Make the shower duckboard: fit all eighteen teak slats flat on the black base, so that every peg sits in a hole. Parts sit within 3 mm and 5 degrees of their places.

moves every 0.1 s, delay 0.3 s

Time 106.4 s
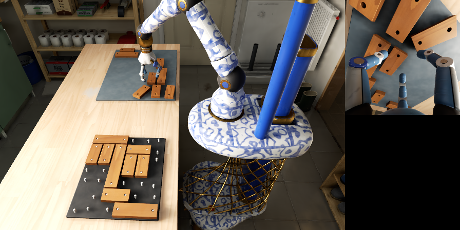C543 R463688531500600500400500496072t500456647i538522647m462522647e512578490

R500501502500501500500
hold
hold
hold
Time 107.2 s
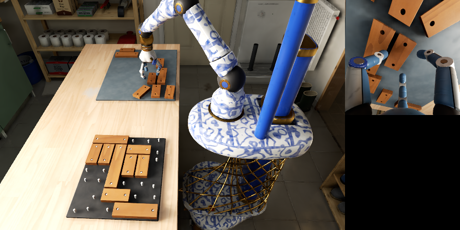C543 R463691541500600500400500506072t500456647i538522647m462522647e510582494

R499507501
R499503500
R498500500
R496499500
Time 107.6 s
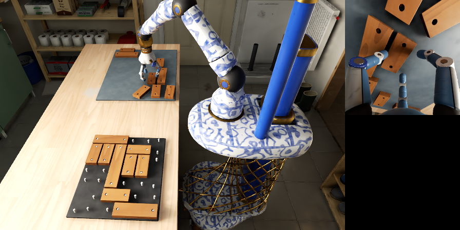C543 R461694541500600500400500504072t500456647i538522647m462522647e509584495

R494500500
R494500500
R496500500
R500501500
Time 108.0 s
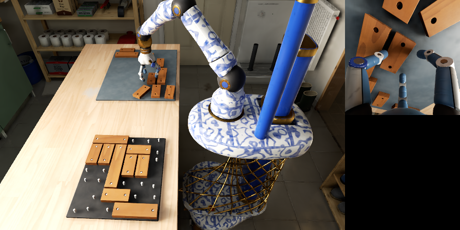C543 R460695541500600500400500504072t500456647i538522647m462522647e508585496

R503502500t500501499
R504505500
R503507500
Rt500498501
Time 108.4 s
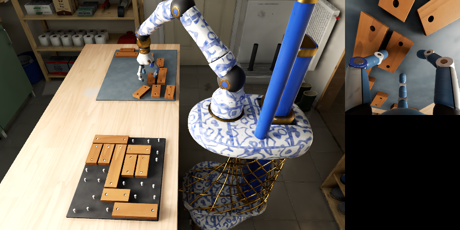C543 R459695541500600500400500504072t500456647i538522647m462522647e507585496

hold
Rt500496502
hold
Rt500495502
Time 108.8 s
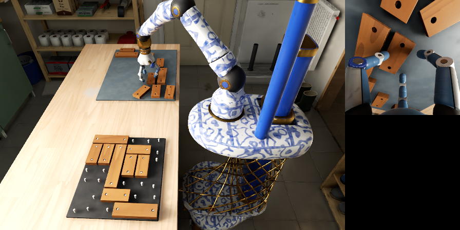C543 R460696541501600500400501504070t500459645i538522647m462522647e507585496

R500500500t500494502
R501494500
R505492500t500494502
R508492500500499501500t500499501
R506496500t500502500
Rt500503499
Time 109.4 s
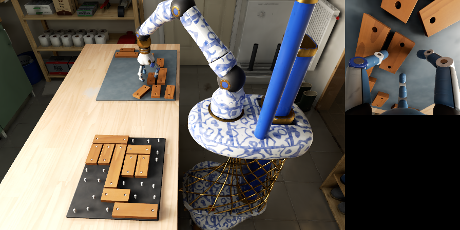C543 R460695541501600500400501504073t500455647i538522647m462522647e508585495

hold
Rt500501499
hold
R498502500
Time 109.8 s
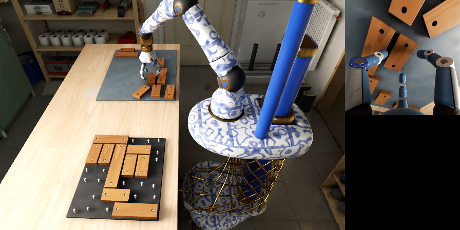C543 R462693541500600500400500504072t500456647i538522647m462522647e510583495

R496504500
R496506500
R498507500
hold
R499501500
R497500500
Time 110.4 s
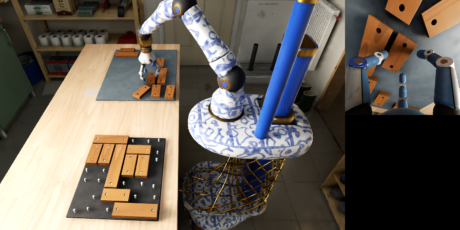C543 R461694541500600500400500503072t500456647i538522647m462522647e509584495

R495500500
R495500500t500501500
R497500500
R500501501
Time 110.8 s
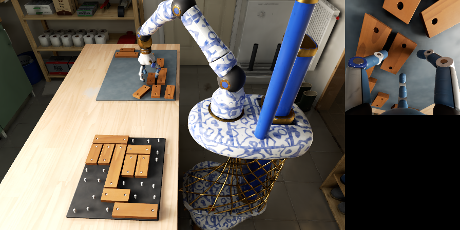C543 R460695541500600500400500503072t500455646i538522647m462522647e508585496

R502502501
R503504500
R502504499
hold
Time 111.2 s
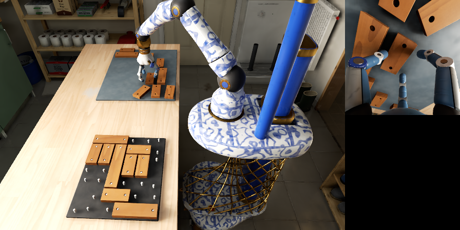C543 R459695541500600500400500503072t500456647i538522647m462522647e507586496

R500501500
hold
hold
R501500500t500503500i497499500m502498500
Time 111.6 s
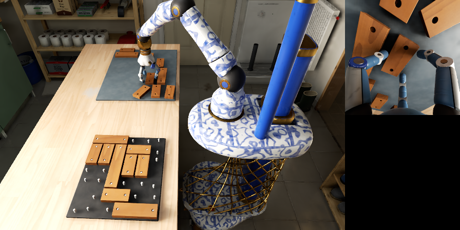C543 R460697541500600500400500503072t500456647i538522647m462522647e507586496

R501501500t500505500i495497500m504497500
Rt500505500
Rt500505500i496497500m504498500
Rt500502499i498498499
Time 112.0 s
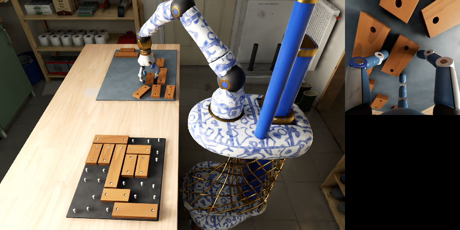C543 R460697541500600500400500503070t500457647i537522647m463522647e507586496

R500498500t500505499i494496499m506496499
R500488500i493496498m506496498
R500477498t500507499i493496498m506495498
R498477486t500508499i496496499
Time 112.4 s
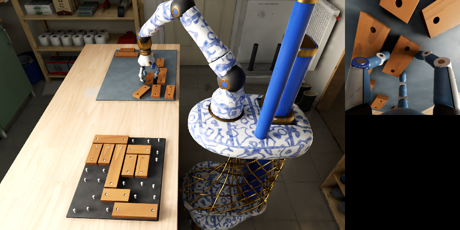C543 R460697541500600500400500504062t500460647i533520647m466520647e507586496

R494483471i499495500m502496500
R490491458500500500500t500507499m501495500
R489497450
R488500446
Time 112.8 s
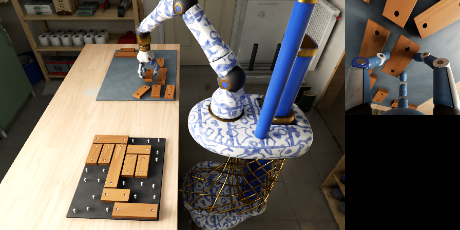C543 R459689537500600500400500504056t500461647i529519646m471519645e509582493

R488500446
R488499445i500494499m500495499
R488499446
R488500446i501495499m499495499
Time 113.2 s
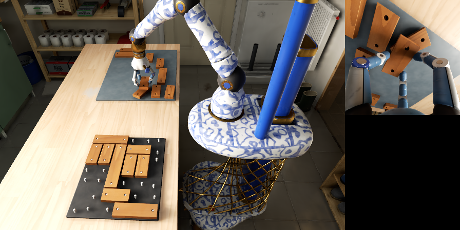C543 R454688515500600501400500504056t500461647i529519646m471518646e510576482

R488500445m499495500
R488500445i500495499
R488500446t500508498
R488499447
